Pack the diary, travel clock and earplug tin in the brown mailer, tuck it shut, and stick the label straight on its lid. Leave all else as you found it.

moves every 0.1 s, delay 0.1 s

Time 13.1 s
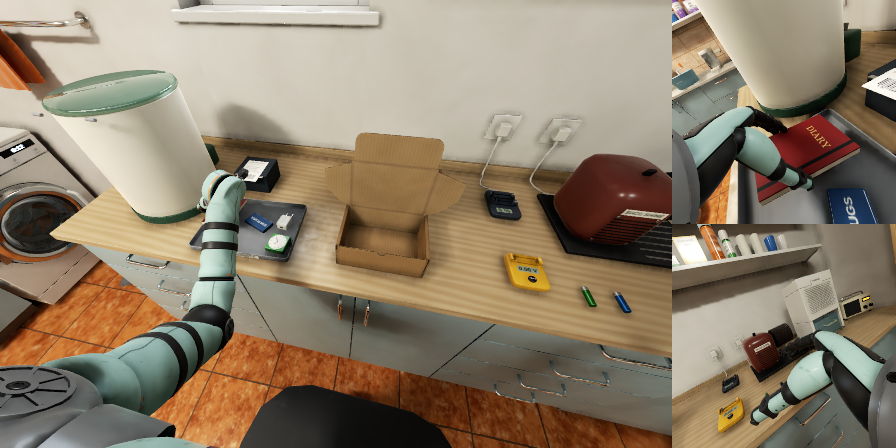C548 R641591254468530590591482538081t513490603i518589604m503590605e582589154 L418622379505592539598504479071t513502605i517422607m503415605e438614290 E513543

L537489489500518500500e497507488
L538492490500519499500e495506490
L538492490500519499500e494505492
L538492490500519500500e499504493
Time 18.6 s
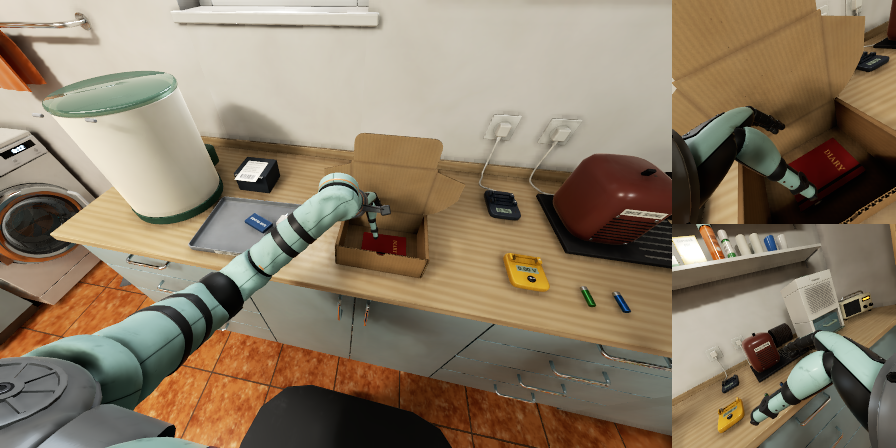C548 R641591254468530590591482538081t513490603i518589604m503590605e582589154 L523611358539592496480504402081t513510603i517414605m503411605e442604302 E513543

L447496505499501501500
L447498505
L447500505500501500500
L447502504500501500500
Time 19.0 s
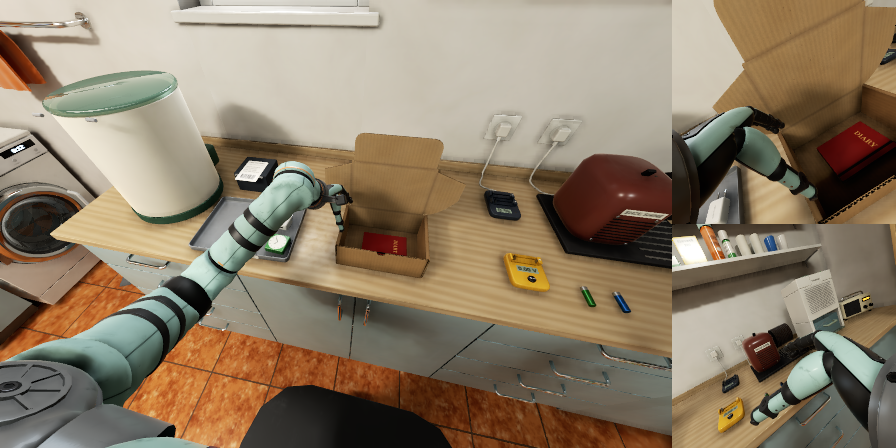C548 R641591254468530590591482538081t513490603i518589604m503590605e582589154 L498609361538592495479504402081t513510603i518412605m504411605e422604298 E513543

L448504502500501501500
L449507501500502501500
L449511499e470500478
L450513498500501501500e473501476
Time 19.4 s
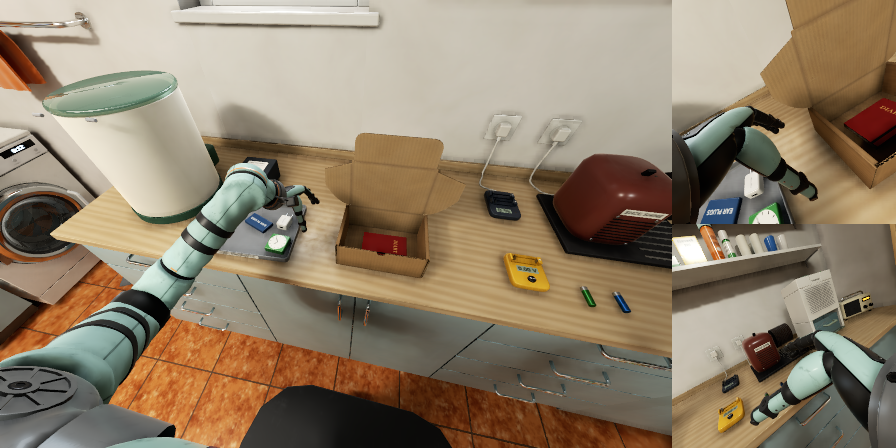C548 R641591254468530590591482538081t513490603i518589604m503590605e582589154 L478611362538592495477504403081t513510603i518412605m504411605e410603293 E513543

L452514498500502501500e475499477
L456514498e479499479
L467511498500501501500
L480506498
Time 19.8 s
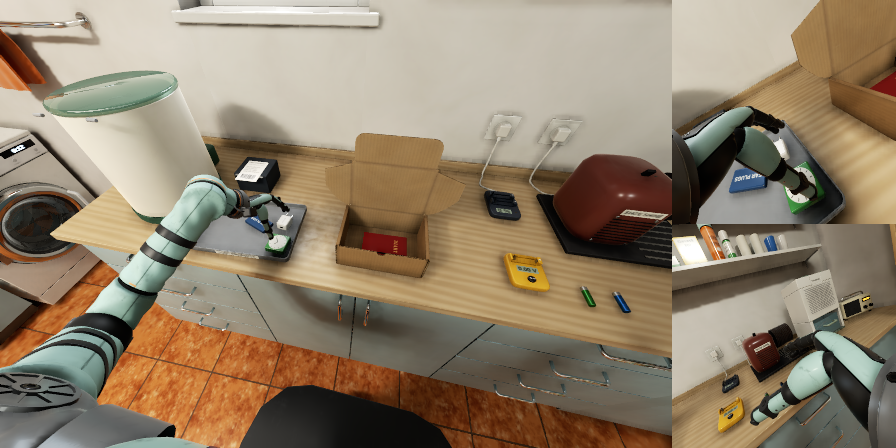C548 R641591254468530590591482538081t513490603i518589604m503590605e583589154 L456618361537593494474504404081t513510603i518412605m504411605e398603281 E513543

L490502499
hold
hold
hold
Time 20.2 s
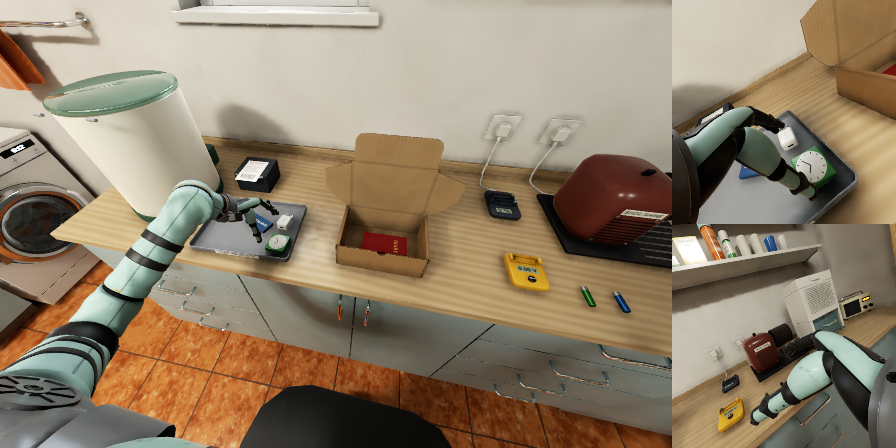C548 R641591254468530590591482538081t513490603i518589604m503590605e582589154 L452619361536593494474504404081t513510603i518412605m504411605e396603280 E513543

hold
L500502499t500498501i500503501m500503500
L501506499t500493501i500505501m500505500
L501507499t500494501i500504500m500505500
L501506499m500505500
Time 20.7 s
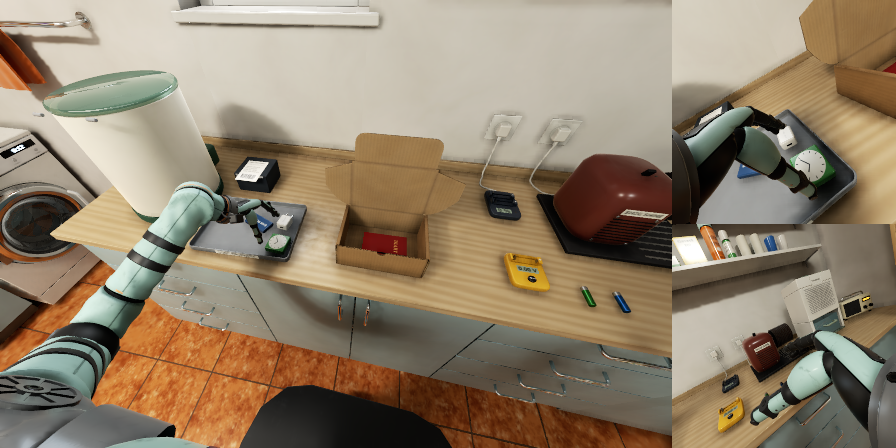C548 R641590254468530590591482538081t513490603i518589604m503590605e582589154 L452621361536593494474504404079t513507604i518417606m504414605e397604279 E513543

L501506499i500499499m500505500
L501506500t500498500i500497498m500505500
L502506500t500498500i500492498
L502509499i500492498
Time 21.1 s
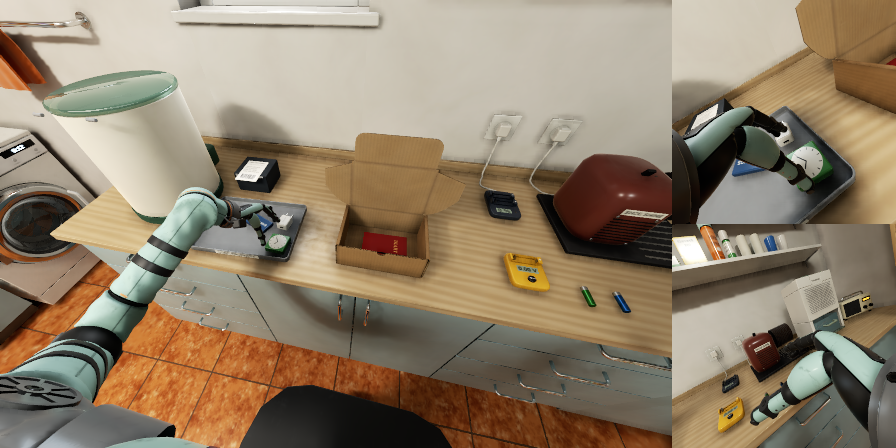C548 R641590254468530590591482538081t513490603i518589604m503590605e582589154 L453625361536593494474504404069t513502606i518421607m504420605e398605278 E513543

L502519499500499500500t500499499
L503527499t500498500i500501500m500502500
L502524498t500499500i500501500m499500500
L500517499i500504500m500499500e508508494
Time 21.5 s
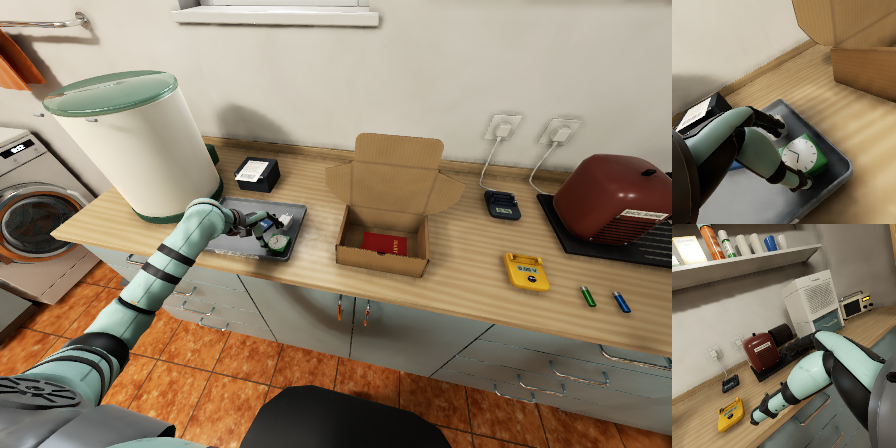C548 R641591254468530590591482538081t513490603i518589604m503590605e582589154 L454633360536593494474504403071t513501605i518414605m504421605e400608276 E513543

L500508500i500504500m500499500
L500502500i500504500
Lt500494500m500502500
Lt500487500i500506501m500504500
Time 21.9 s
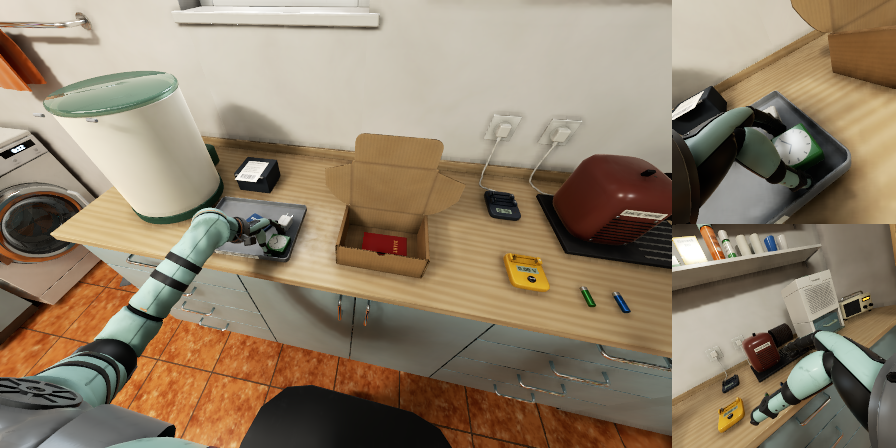C547 R641591254468530590591482538081t513490603i518589604m503590605e582589154 L454638360536593494474504403068t513501605i518419606m504421605e403611274 E513543

Lt500499500i500502500m500503500
Lt500497499i500506499m500507500
Lt500502499i500508499m500501500
Lt500501500i500510500m500499500
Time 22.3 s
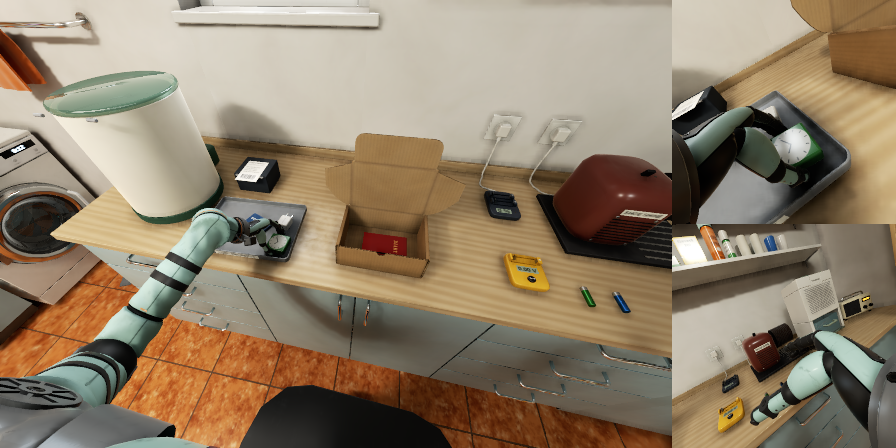C548 R641591254468530590591482538081t513490603i518589604m503590605e582589154 L454638360536593494474504403056t513495604i517425605m504426605e403611274 E513543

Lt500495500i500500501m500501500
Lt500485500i500502500m500504500
Lt501477498i500507499m500507499
Li500511499m500507499
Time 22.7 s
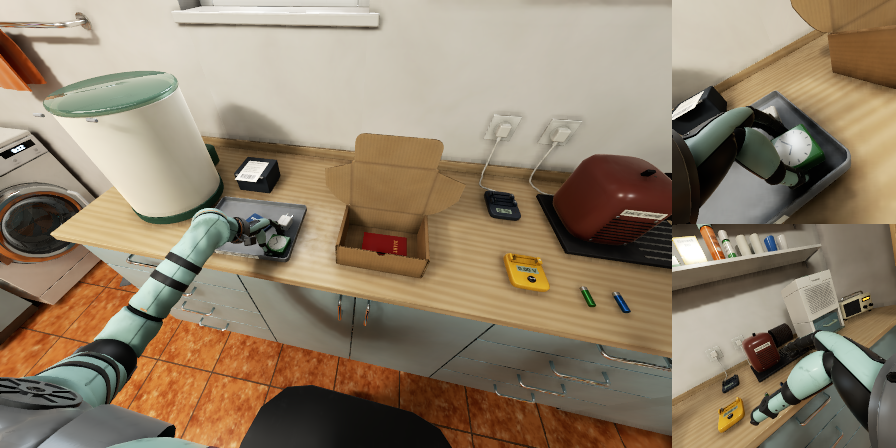C547 R641591254468530590591482538081t513490603i518589604m503590605e582589154 L454638360536593494474504403054t513493604i518426606m504426605e403611274 E513543

L500496500t501480497i500514499m500509499
L500484499
L501470500
L510461501
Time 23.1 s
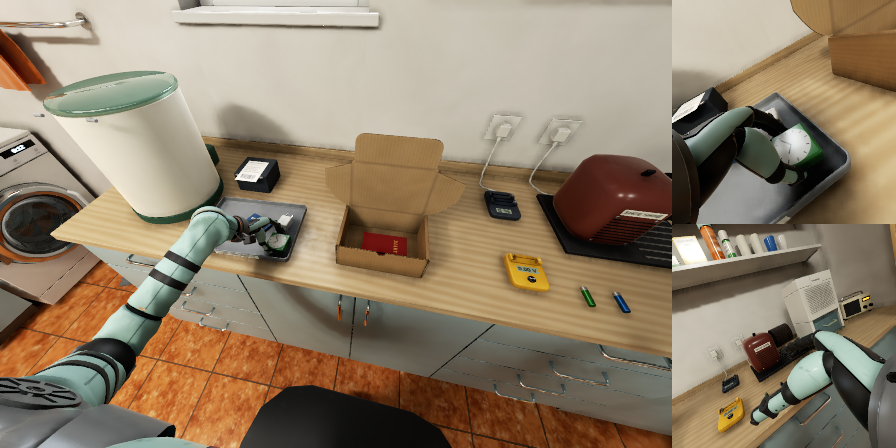C548 R641591254468530590591482538081t513490603i518589604m503590605e582589154 L454633360536593494474504403053t513492604i518427605m504426605e401608276 E513543

L522457502499499500500
L534464503499498500500
L544472504500498500500e522498527
L549478503e529501526
